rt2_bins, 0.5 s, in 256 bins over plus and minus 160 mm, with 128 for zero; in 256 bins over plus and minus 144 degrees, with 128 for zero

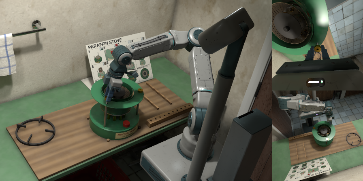R 448 222 263, 7 20 -98, -94 35 1, 24. Base. Camera -630 977 1253, 62 -53 -58, -58 -81 12

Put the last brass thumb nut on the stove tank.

0 128 128 115 128 128 128 208 128 128 128
